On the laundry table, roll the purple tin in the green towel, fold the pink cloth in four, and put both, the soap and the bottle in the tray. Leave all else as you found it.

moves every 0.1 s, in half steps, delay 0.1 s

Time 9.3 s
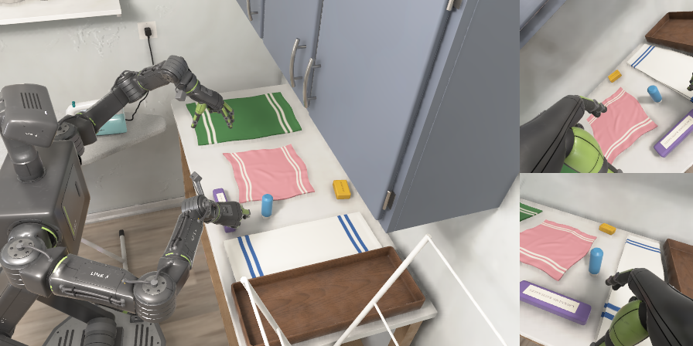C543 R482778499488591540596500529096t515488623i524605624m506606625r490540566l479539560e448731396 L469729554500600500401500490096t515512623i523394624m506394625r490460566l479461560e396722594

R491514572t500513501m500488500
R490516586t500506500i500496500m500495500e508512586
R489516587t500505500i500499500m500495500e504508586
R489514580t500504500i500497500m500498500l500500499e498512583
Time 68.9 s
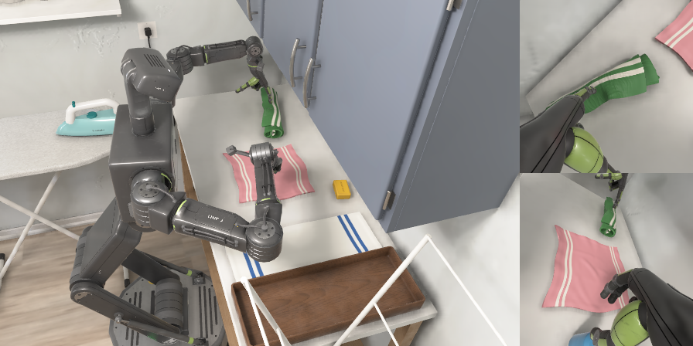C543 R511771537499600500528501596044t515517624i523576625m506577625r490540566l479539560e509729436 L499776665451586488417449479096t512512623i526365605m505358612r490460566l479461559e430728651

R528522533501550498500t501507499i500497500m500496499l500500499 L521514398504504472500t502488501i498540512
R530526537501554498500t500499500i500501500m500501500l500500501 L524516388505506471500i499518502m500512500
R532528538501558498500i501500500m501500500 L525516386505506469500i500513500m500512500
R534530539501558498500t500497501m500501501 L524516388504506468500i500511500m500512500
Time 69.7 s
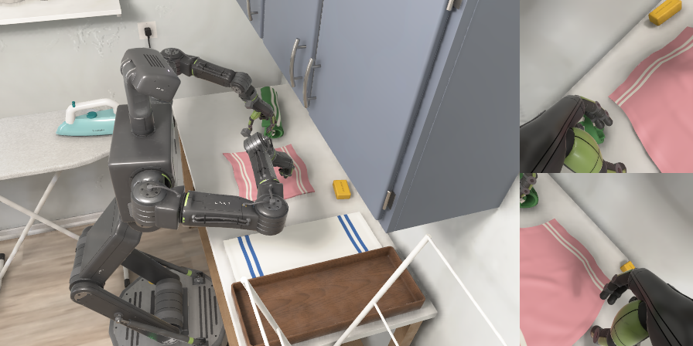C543 R525784553500600500588500547040t515519625i524574625m506575626r490540566l479539560e513734462 L512785620491600498402491485054t515492624i524425625m506422625r490460566l479461559e422730651

R511512513500524500500 L511506447503504486500t500497500i500502500
R504504505 L504502472t500487498i499508499m500510498r500500498l500500499
L499498490499500497500t500499500i500501500m500501500r500501500l500500501
R498498499501500498500 L498498499t500487498i499505499m500506498r500500499l500500499
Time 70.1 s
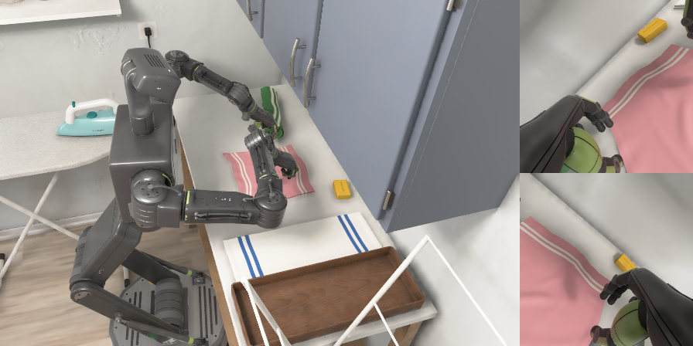C543 R528786556499600500594500533040t515519625i524574625m506575626r490540566l479539560e513737470 L514786611500600500401500487036t515480624i523430625m506429625r490460565l479461559e426732651

Lt500502501i500495501m500496501r500500501l500500501
hold
hold
hold
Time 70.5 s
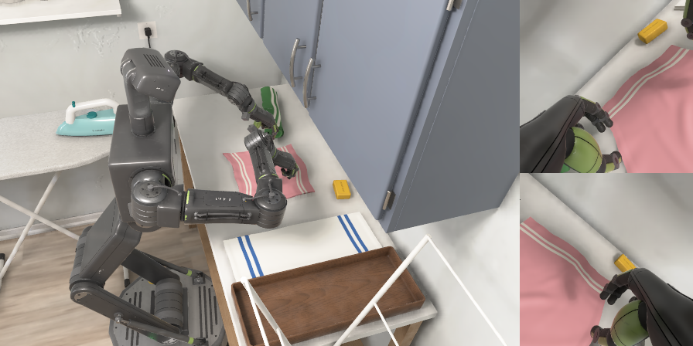C543 R528786556500600500594500533040t515519625i524574625m506575626r490540566l479539560e513737470 L514787611500600500401500487039t515480624i523426626m506426625r490460566l479461560e426732651

R500498496 L499496497
hold
hold
L499498497
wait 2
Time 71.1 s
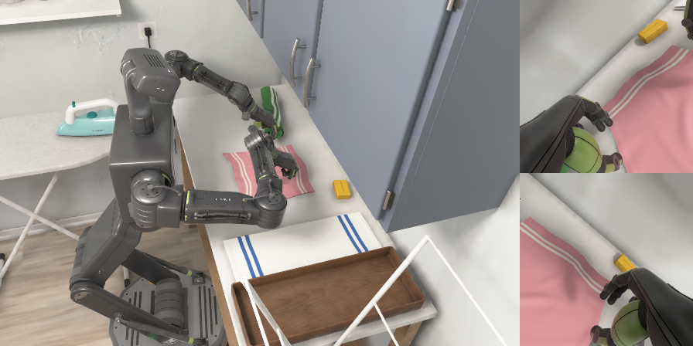C543 R528786556500600500594500533040t515519625i524574625m506575626r490540566l479539560e513737470 L514786611500600500401500487040t515481625i523426626m506426625r490460566l479461560e426732651

R496514495 L495514497
R491542488 L490542497
R486562483 L484562496
R485568485 L484566496
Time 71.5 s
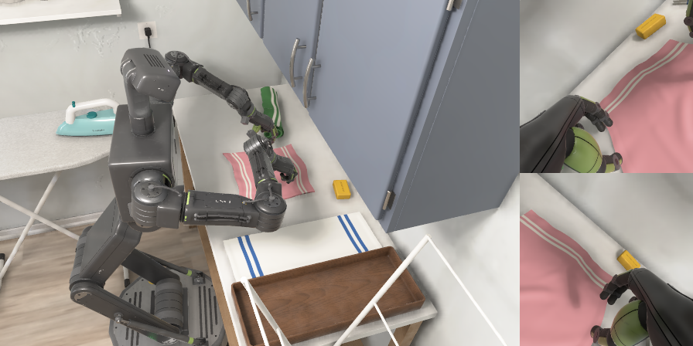C543 R527792555500600500594500533040t515519625i524574625m506575626r490540566l479539560e513740469 L513793611500600500401500487041t515481625i523426626m506425625r490460566l479461560e426733651

R486560488497500501500 L487558495
R492544493 L493544496
R497524496 L496528498
R499504497 L496516498
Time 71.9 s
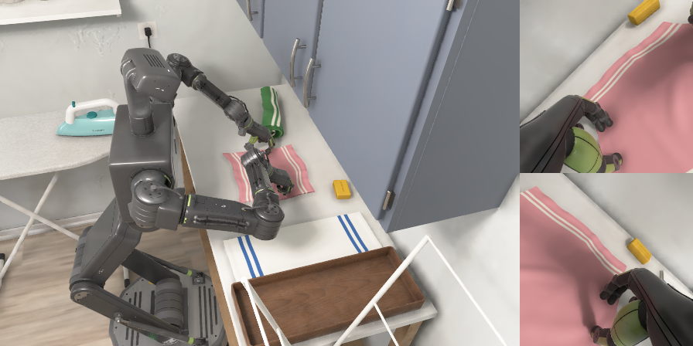C543 R525804553500600499594500533040t515519625i524574625m506574625r490540566l479539560e511747468 L512804610501600500401501487040t515482625i523427626m506426625r490460566l479461560e426735651

L496514498t500499500i501499500
L498510499501500503500
Rm501500500 L498508499
L496508498m501499501
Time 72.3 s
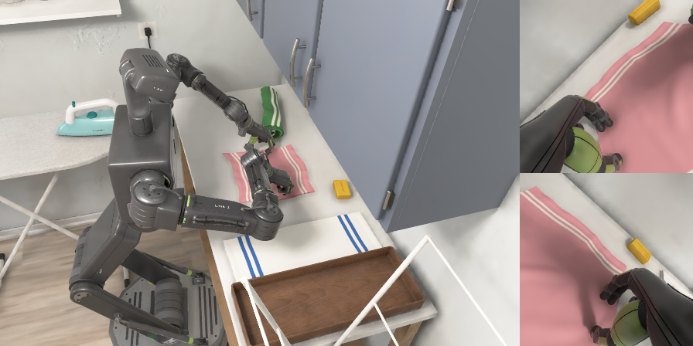C543 R525804553500600499594500533040t515519625i524574625m506574625r490540566l479539560e511748468 L512804610501600500401501487041t515482625i523426625m506426625r490460566l479461560e426736651

Ri500501501 Lt500498500
Rt499500500
hold
R496502498t500505500i500494500m500495500 Lt500494500i500505500m500505500
R495502497 L492508498
R493502496t500505500i500493500 L490508497i500505500
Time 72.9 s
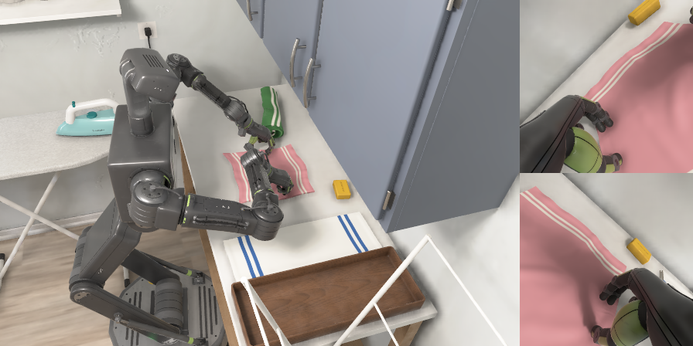C543 R525804553500600499594500533036t515521625i524572626m507572625r490540566l479539560e511748468 L511804610501600500401501487038t515481625i524428625m507428625r490460566l479461560e426736651

R493502496500500500500t500505500i500493500m500495500 L489508499t500494500i500505500m500505500
R493502496t500505500i500493500m500495500 L489508499t501494500i500505500m500505500
R491502495t500505500i500493499m500495500 L490508497t500494500i500505500
R491504495t500506500i500492499m500495500 L490508497t500494500i500506500m500505500
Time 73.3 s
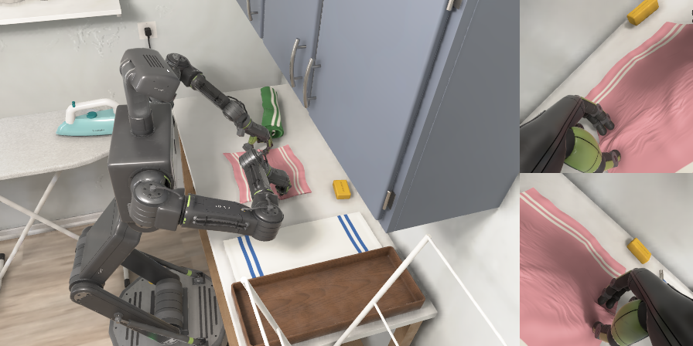C543 R524804553500600500594500533024t515526625i524564626m507566625r490540566l479539560e511748468 L510804610501600500401501487027t515476625i524433625m507434625r490460566l479461560e425735651

R493504496t500505499i500493499m500495500 L490508497t501493499i500505500m500505500
R493502496t500505500m500495500 L489508499t501493500i500506500
R493502496t500505500i500495500m500495500 L489508499i500506500m500505500
R493502496i500495500m500495500 L490508497t501494500i500506500m500505500
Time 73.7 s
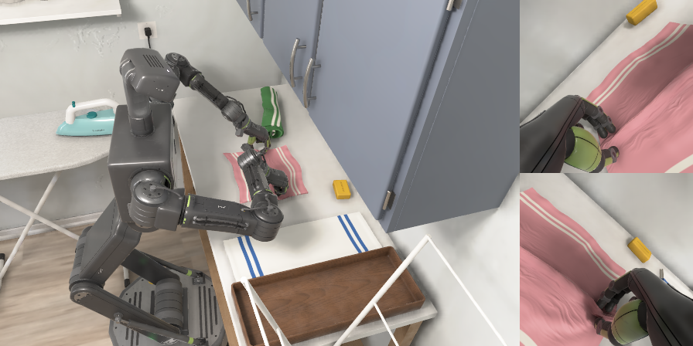C543 R522804552500600500594500533012t514531624i524557625m507560625r490540566l479539560e511748467 L509804610501600500401501487017t514470625i524439626m507439625r490460566l479461560e425735651

R493502496t501505500i500495500m500495500 L490508497t501493499i500507499m500505500
R493502496t501506500i500494500m500495500 L489508499t501493499i500507499m500505500
R491502495t501506500i499494499m499495500 L489508499t501493500i500506500m499505500
R491504495t501507499i499493498m499494499 L488508496i499506500m499505500
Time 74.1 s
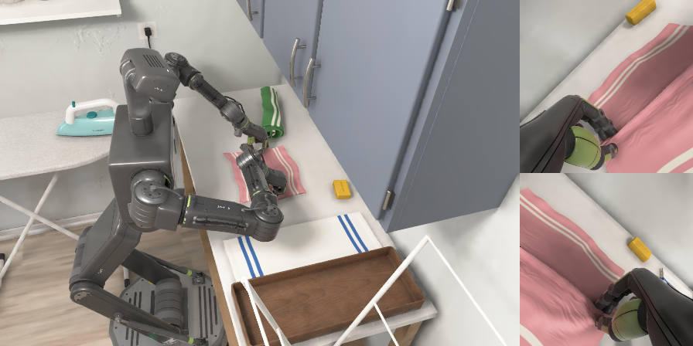C543 R521804552500600500594500533005t514535625i525553626m507555626r490540566l479539560e511748467 L508804609501600500401501487006t514466625i524445626m507444625r490460566l479461560e424735651

R491504495t500503499i499497499m499493499 L488508496t501499500i499501500m500506500
R491502495t501505499i499497499m500497499 L489508499t501500499i499500499m500506499
Rt502519494i497491497m499492496r500500499l500500498 L489506499t502481494i498511496m499508496r500500499l500500499
R496492495t504533486i495484493m499487491r500500497l501500497 L492498498t504467486i496516493m498512492r500500497l500500497
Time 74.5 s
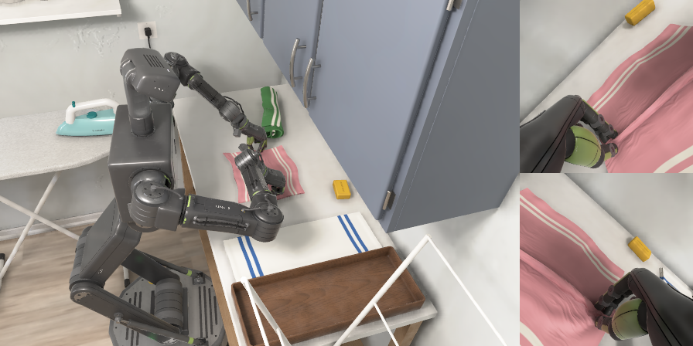C543 R520804552500600500594500533004t514534626i525553626m506553627r490540566l479539560e511748467 L507804609501600500401501488004t514466625i523449626m507447626r490460566l479461560e423734651

R497476496t506542478i493479490m498481488 L494482499t506457478i494520490m498517489l501500497
R499474497t506542478i493479490r500500497l501501497 L496476500r500500497
R499484497r499500497 Lr500500497l501499497
Rl500500498 L498492499
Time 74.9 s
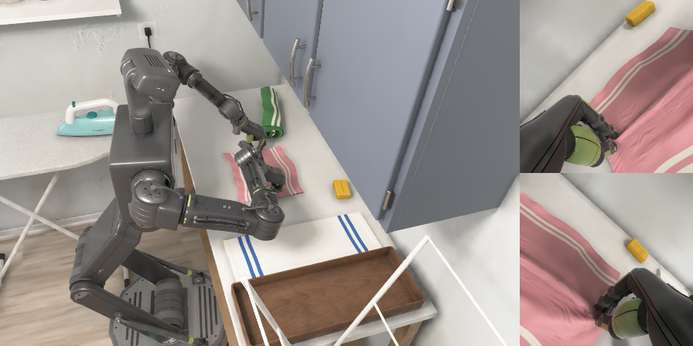C543 R520800552500600499594500533001t515536625i525551626m507554626r491540562l479539556e511747467 L506801609500600500401500487000t514463625i524450626m506447625r490460563l479461557e422734651

Rr500500497l500500498 Li493519491r500500497
Rl500500498 Lr500500497l500500498
Rr500501497l500501498 Ll500500498
Rl500501498 Lr500499497l500500498
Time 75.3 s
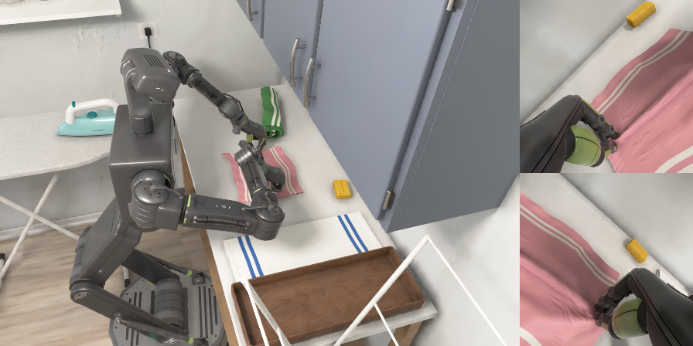C543 R520800552500600499594500533001t515536625i525551626m507554626r490540559l479540554e511747467 L506801609500600500401500487000t515463625i525450626m506447625r490460559l479460554e422733651

R491482495499500502500l500501498 L491484495501500503500l500499498
R479456493499500506500r500501498e505474503 L479456493501500507500
R468430492497500510500l500501499e508460507 L468428492499500511500r499499499
R460412490495500513500r500501499l500501499e508456507 L459412487498500512500l500499499
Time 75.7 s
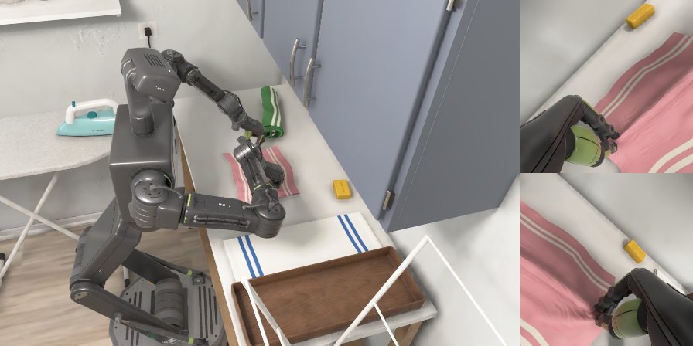C543 R517794551497600499594503533001t515536625i525551626m507554626r490541557l478541552e512744467 L503795608496600500401497487000t515463625i525450626m506447625r490459557l479459552e421732651

R456402490494500515500r499502499e506452515 L455404487499500515500r499498499
R456398490493500517500e506432515 L455400487499500518500
R466414491494500515500e504428509 L465412490499500518500e500492500
R487440495495500513500e500440504 L482434495499500515500e504496500
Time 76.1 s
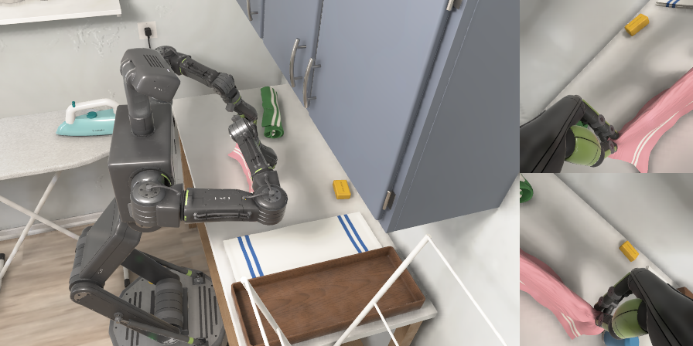C543 R508773549486599495593515533001t514536625i525551626m507554626r490543556l478542551e513732469 L494774606486599499402486487000t515463625i525451625m506447625r490457556l478458551e416728651

R515480501497500510500e499458497 L513474500499500511500
R545522509t506542478m498480488e500490496 L544518508
R563548514e501518503 L561546513
R568554514e502534505 L568554514
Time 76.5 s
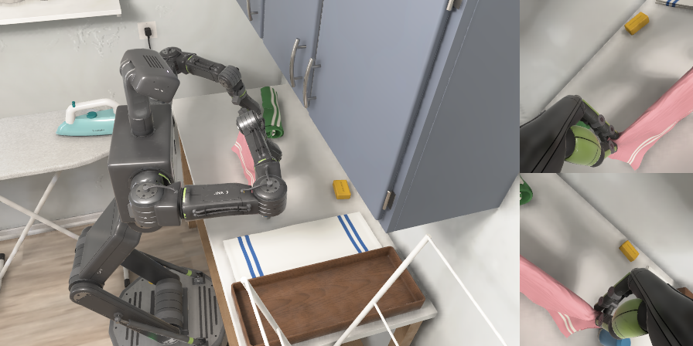C543 R513772551480598493592521532001t514536625i525550626m506553626r489543556l478542551e513724469 L499772607480598498403479487000t515463625i525451625m506448625r490457556l478458551e423729651

R566556513500500500500 L568554514
R564556512 L565552515
R563552514 L563550514
R561554513 L562552515
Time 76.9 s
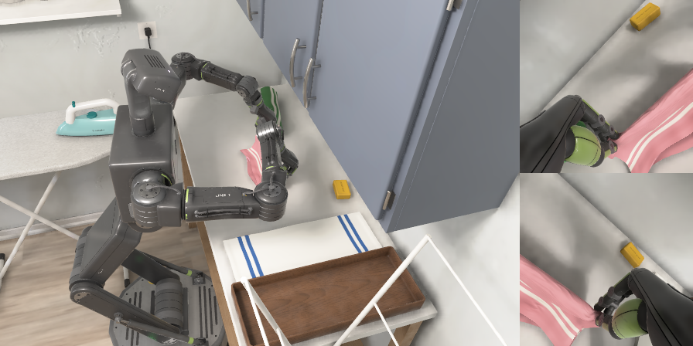C543 R528784554480598492592522532001t514536625i525550626m506553626r489543556l478542551e513731471 L513784611479598498403479487000t515463625i525451625m506448625r490457556l478458551e433733650

R560556512 L560552514e546518486
R560556512 L559552513
R553550508 L552546512
R542540507 L541540508
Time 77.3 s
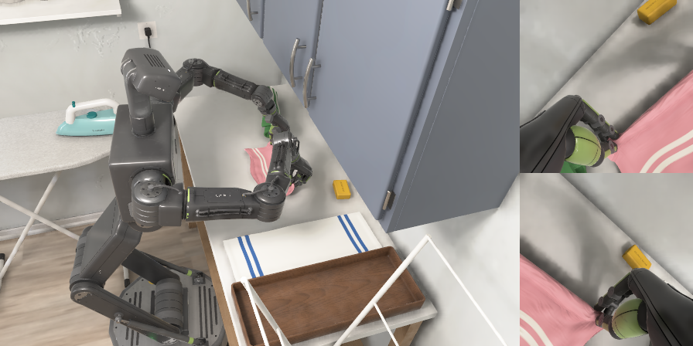C543 R541796557480598492592522532001t514536625i525550626m506553626r489543556l478542551e512737476 L527796614479598498403479487000t515463625i525451625m506448625r490457556l478458551e443738647

R528526504 L527524505
L510508503
R499502497
hold
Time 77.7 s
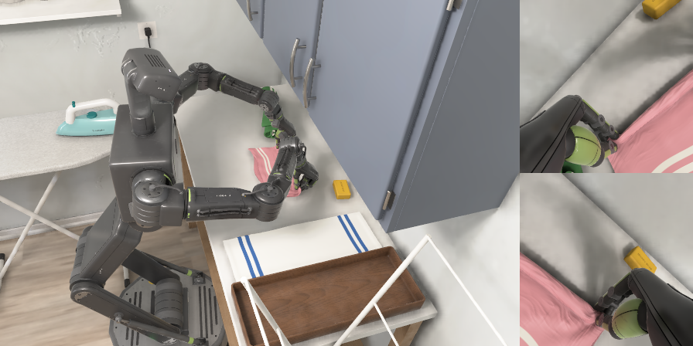C543 R546801559480598493592521532001t514536625i525550626m506553626r489543556l478542551e511741479 L532801615479598498403479487000t515463625i525451625m506448625r490457556l478458551e448741645

hold
hold
R501498498t505538481i494484492m499484490r500500501l500500501 L501498498t505465483i495513494m499512492r500500501l500500501
R505498498t503516493i498500499m500499497r501498503l500500502 L504498500t502490496i500491502m500493499r500501504
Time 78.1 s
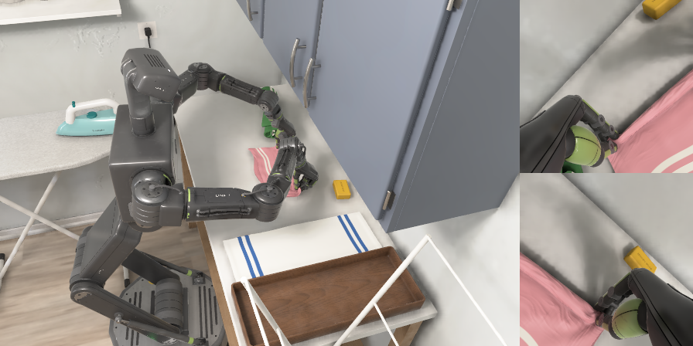C543 R546801559480598493592521532001t514536625i525550626m506553626r489543556l478542551e511741479 L532801615480598498403479487000t515463625i525451625m506448625r490457556l478458551e448741645

R505498498t501491498i501521501m500517499r501497505l501497505 L504498500t500522501i501470502m499475501r500502508l501501504
R504498500t501480499i499525500m500518499r500498509l501497507 L505496498t499535500i500465500m498467501r500501506l501502505
R504496500t501476500i499521499m500523500 L505496498t499538499i499472498m498471500
R506496501t500484501i498512499m500512501 L507496499t500519498i498483497m500484499r500500502
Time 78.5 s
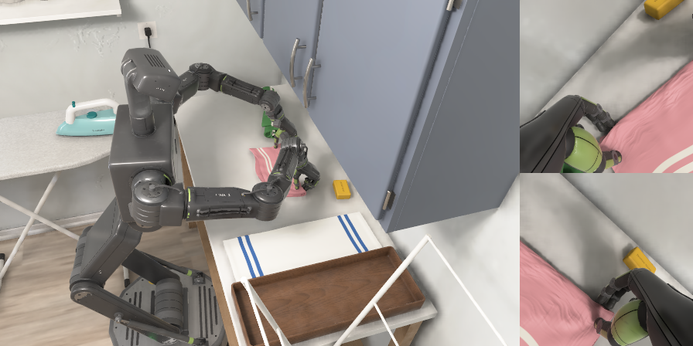C543 R548801559480598493592521532029t515525624i525570626m506569625r490540563l478539557e511741480 L533801616479598498403479487050t515485626i525421627m507420626r490459563l479460555e449741645

R520488504t500495500i499504499m500505500r500500502l501500502 L517492502t500505499i499493499r500500502l500500502
R535476507i500501500 L529482505
R532444508500496500500t500502500m500499500 L531464505r500500502l500500502
R516420509503490499500 L523444503i500501500r500501501
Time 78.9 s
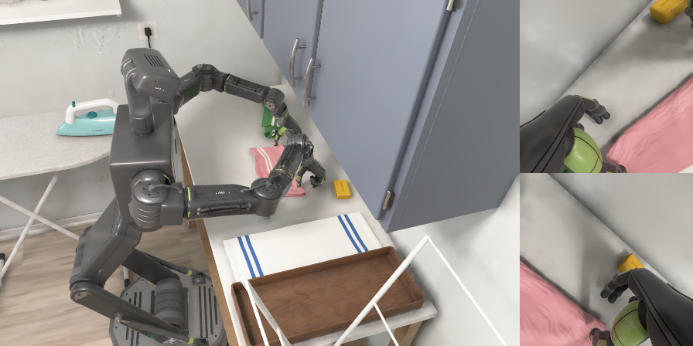C543 R553797560480598492592521532046t515516624i524577625m506577625r490540566l479539560e510740483 L538799617479598498403479487072t515496624i523410626m507410625r490459565l478460558e452741643

R490432515505472498500 L500430504501498498500
R464462521506452497500 L471424503502494496500l501501501
R454484527509440496500e504502484 L440438506502490492500
R453494529509438496500 L417456510503486490500
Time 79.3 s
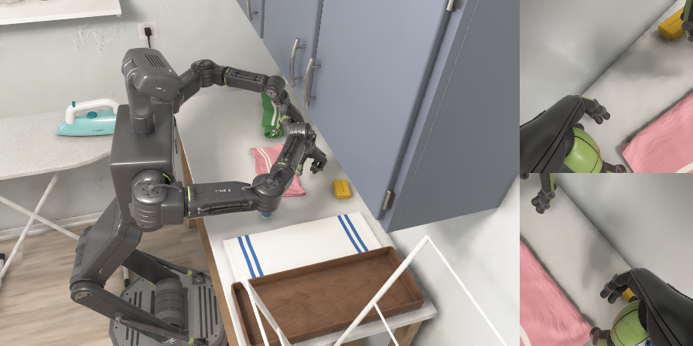C543 R550785565484598491580518557045t515517624i524577626m506577625r490540566l479539560e511735482 L536784618482598498403482484071t515496624i523411626m507410625r490460566l479461559e452737644

R453496529509440496500e501504494 L409464512502484492500
R453496529509440496500e501496498 L407464511502482492500
R454496525509440496500 L408464510502482492500
R454496525509440496500 L409464508502484492500
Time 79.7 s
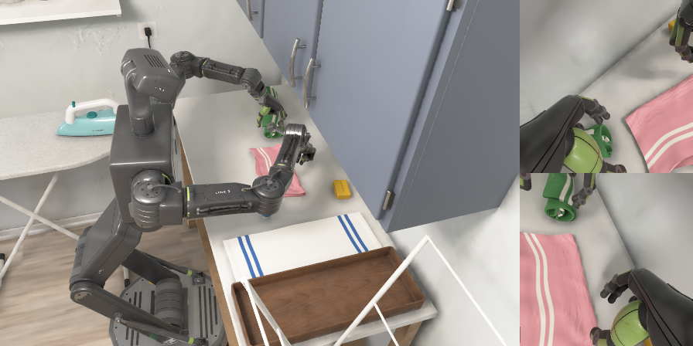C543 R541785572492599492547511588045t515517624i524577626m506577625r490540566l479539560e512735480 L517776622490599498405490471071t515496624i523411626m507410625r490460566l479461559e433732650

R454496527509438496500e495506518 L408464510502484492500
R454496527509438496500e494500524 L410466511502484492500
R457496525509442496500e493502526 L420468509502486492500
R461498522508448498500e491504529 L433472507503488495500
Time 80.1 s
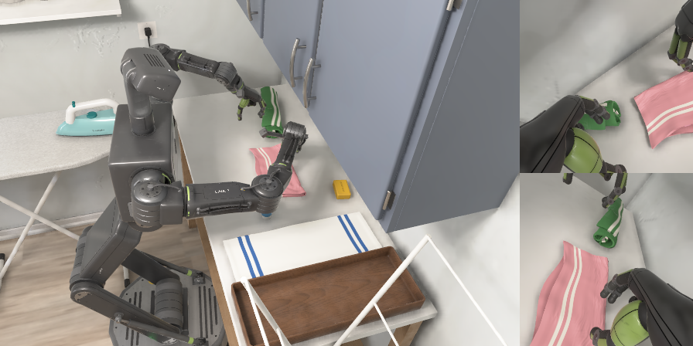C543 R531784578498600496503504600045t515517624i524577626m506577625r490540566l479539560e511736483 L498769624497600499409497460071t515496624i523411626m507410625r490460566l479461559e411726651

R471496516505460498500e492502527 L451478503502492496500e442492489
R482496508504474497500 L468486501501494498500e462498491
R492498502503488499500 L484494500e480500496
R496498500500496500500 Le494500499
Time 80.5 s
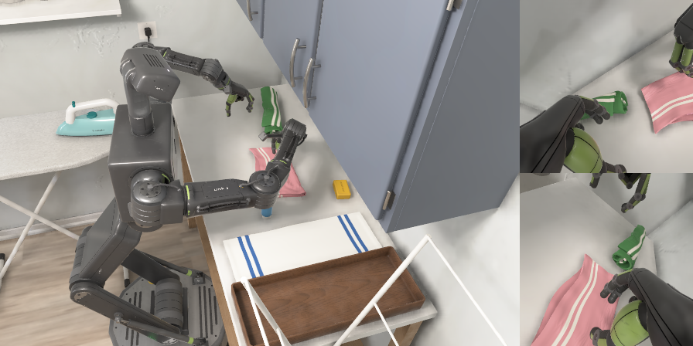C543 R526784582500600500477500597045t515517624i524577626m506577625r490540566l479539560e509737487 L488765626500600501411500454071t515496624i523411626m507410625r490460566l479461559e398723648

L499496497500500500500
hold
hold
hold
R500514496
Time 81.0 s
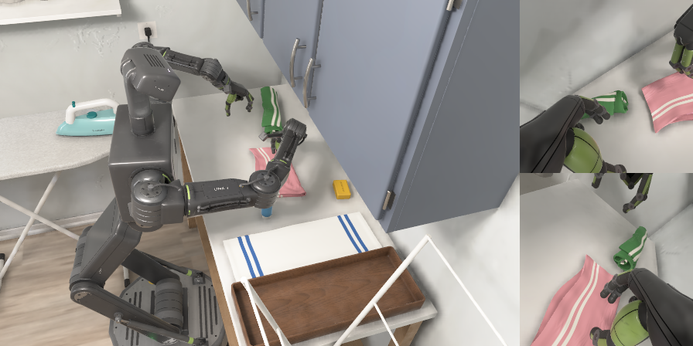C543 R525784582500600499476501597045t515517624i524577626m506577625r490540566l479539560e509737488 L488765626500600500411500454071t515496624i523411626m507410625r490460566l479461559e397723648

R504542497
R505564498
R505570498503502499500
R504560497
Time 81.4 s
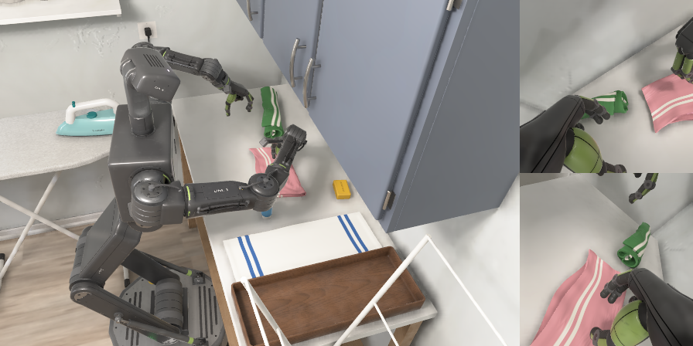C543 R526793582500600499476501597045t515517624i524577626m506577625r490540566l479539560e508742489 L488765626500600500411500454071t515496624i523411626m507410625r490460566l479461559e397723648

R500544496
R498528499
R498514499
hold
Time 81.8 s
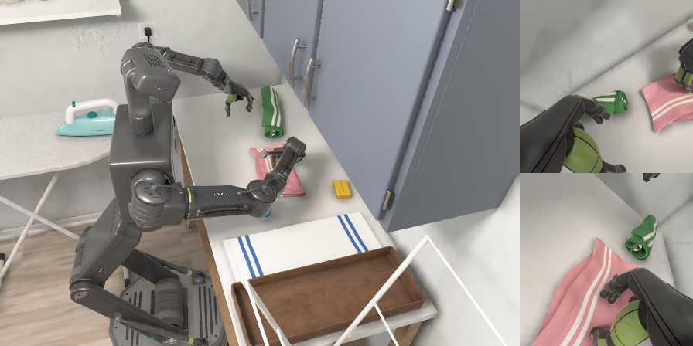C543 R527803582500600501477499597045t515517624i524577625m506577625r490540566l479539560e506748490 L488765626500600500411500454071t515496624i523411626m507410625r490460566l479461559e397723648

hold
hold
hold
R498504499t500504500i500495500m500496501
R497504501
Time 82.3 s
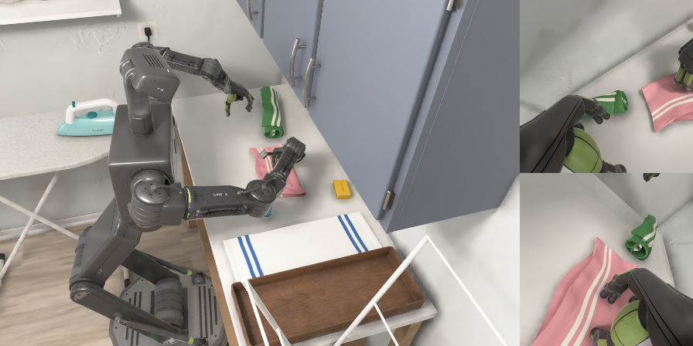C543 R527803582500600501477499597045t515517624i524576625m506576625r490540566l479539560e506748490 L488765626500600500411500454071t515496624i523411626m507410625r490460566l479461559e397723648

R496504503t500505500i500495500m500495500
R496504503i500495500m500495500
R497504501t500504500i500495500m500495500 L499498497
R497504501t500505500i500495500m500495500
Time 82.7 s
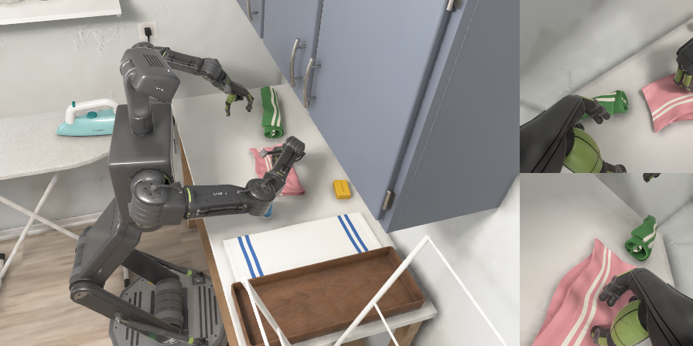C543 R527803584500600501477499597036t515519624i524571625m506570625r490540566l479539560e506748491 L488765626500600500411500454071t515496624i523411626m507410625r490460566l479461559e397723648

R497504501i500494500m500495500
R496506503t500505500i500494500m500495500
R496506503t500506500i500494500m500495500
R497504501i500494500m500495500
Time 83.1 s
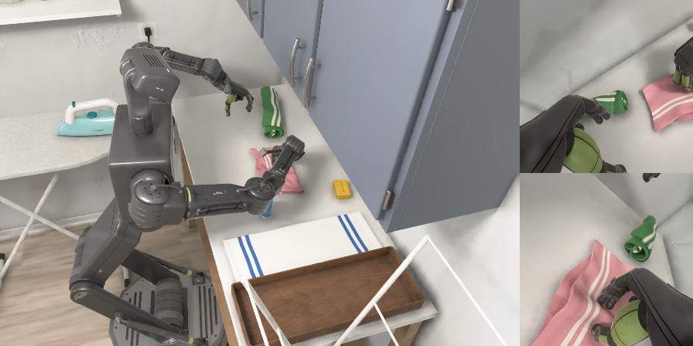C543 R527803585500600501477499597027t515522625i524565626m506565625r490540566l479539560e505748492 L488765626500600500411500454071t515496624i523411626m507410625r490460566l479461559e397723648

R497504501t500506500i500494500m500495500
R496506503t500507499i500494499m500495500
R496506503t500507499i500493499m500495500
R497504501t500507499m500495500
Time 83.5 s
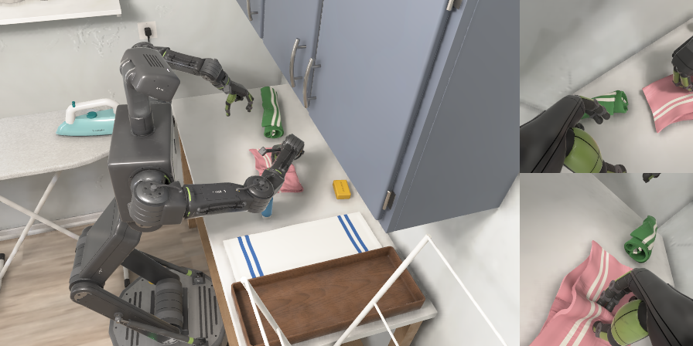C543 R526803586500600501477499597016t514527625i524558625m506559625r490540566l479539560e505748494 L488765626500600500411500454071t515496624i523411626m507410625r490460566l479461559e397723648

R497504501i500495500m500496500
R496504503t501506500i500495500m500496500
R496504503t501502500i500495500m500495500
R496504503i500495499
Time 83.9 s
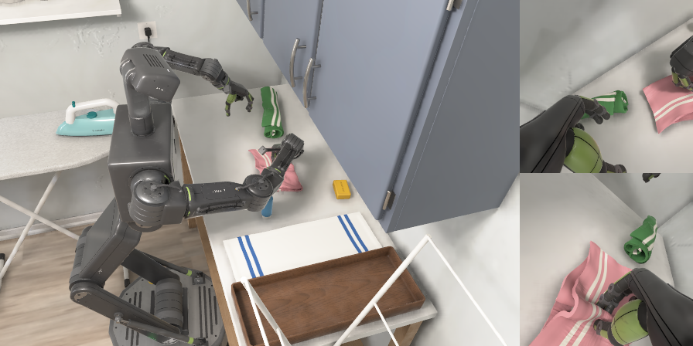C543 R526803587500600501477499597009t514529625i524552626m506554625r490540566l479539560e504748495 L488765626500600500411500454071t515496624i523411626m507410625r490460566l479461559e397723648

Ri499495499m500495500
R496500498m500495500
R497486496t501513497m499497498
R497474496t503528491i497491496m499491494r500500497l500500498
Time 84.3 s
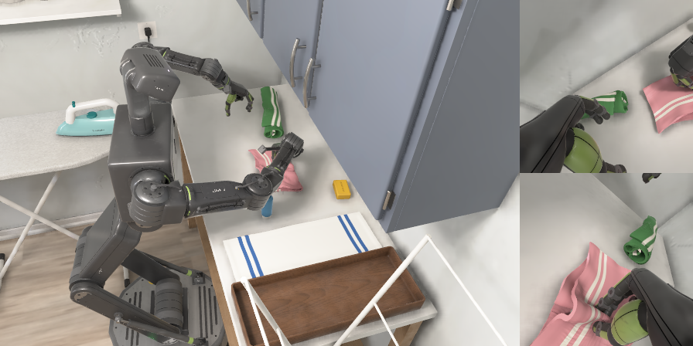C543 R526803588500600500477500597008t514526625i524549625m507550626r490540566l479539560e504748496 L488765626500600500411500454071t515496624i523411626m507410625r490460566l479461559e397723648

R497478496t505540483i495484492m498485490
R497488496t506542480i494482490m498483489r500500497l501500497
Rr500500497l501501497
Rt506540481i495481491r500500497
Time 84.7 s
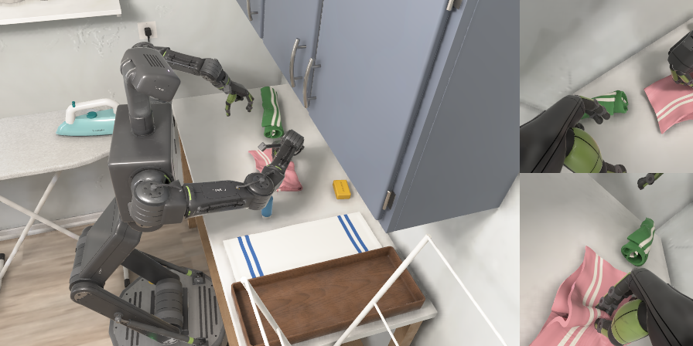C543 R526800587500600500477500597004t514531624i523550625m506550625r490540563l479539557e505746495 L488765626500600500411500454071t515496624i523411626m507410625r490460566l479461559e397723648

Rm498482489r500500497l500500498
Rt506540481r500500497l500500498
Ri494481490m498481489l500500498
R498482495t506541480r500501497l500501498
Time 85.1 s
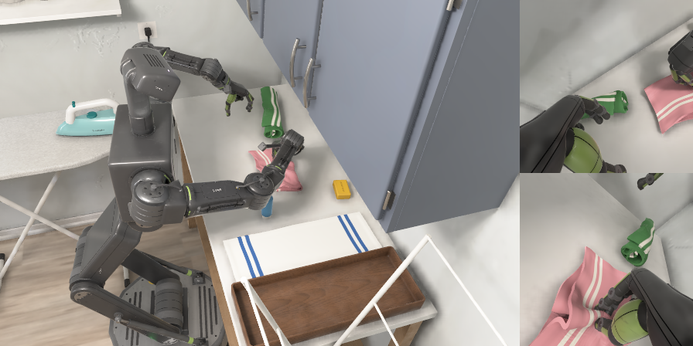C543 R526800588500600501477500597003t514531625i524549625m506550625r490540560l479539554e505746495 L488765626500600500411500454071t515496624i523411626m507410625r490460566l479461559e397723648

R500452491l500501498
R501420485e517454486
R502396480r500501498l500501499e520428484
R500384475l500501499e518420476
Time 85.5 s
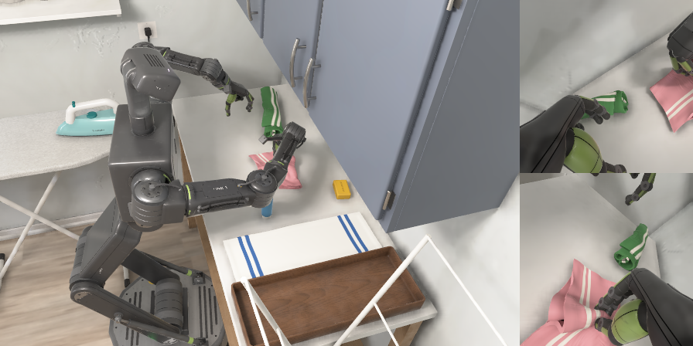C543 R526787586500600501477499597003t514531625i524549625m506550625r490541557l478541552e507741492 L488765626500600500411500454071t515496624i523411626m507410625r490460566l479461559e397723648

R493382467499502502500r499501499
R474408452499508502500r499502499
R451448435500516500500
R435474419500520500500
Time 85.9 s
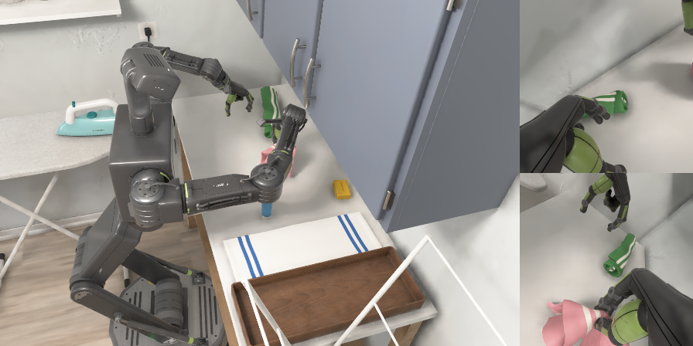C543 R523766577500600500482500598003t513531625i524549625m506550625r490543556l478542551e511726483 L488765626500600500411500454071t515496624i523411626m507410625r490460566l479461559e397723648

R423476415500524500500
R418466417499526502500
R416454420499528502500
R420442425499530502500
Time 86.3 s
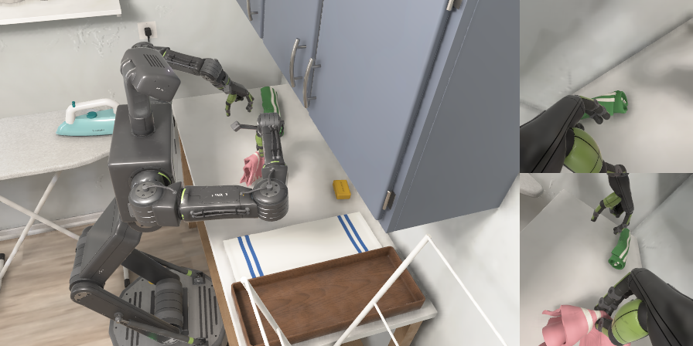C543 R507760559500600500500500600003t513531624i524548625m506550625r490543556l478542551e513719461 L488765625500600500411500454071t515496624i523411626m507410625r490460566l479461559e397723648

R425432428499532502500
R432428424499532502500
R440426422500530500500
R448426415499532502500
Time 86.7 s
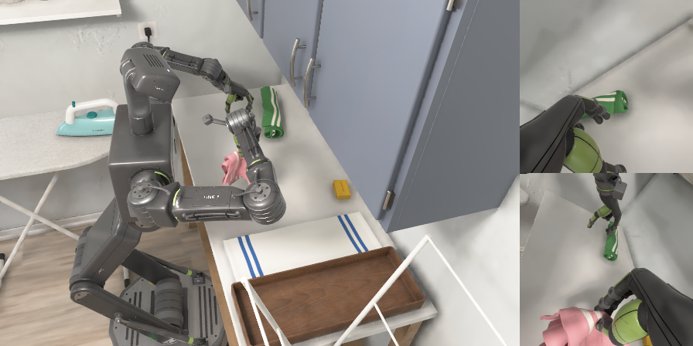C543 R491746543500600501524499597003t512531624i524548625m506550626r490543556l478542551e509706447 L488765626500600500411500454071t515496624i523411626m507410625r490460566l479461559e397723648

R455428407499532502500
R463434400499530502500
R471444393499530502500
R478454388497530501500e433488405
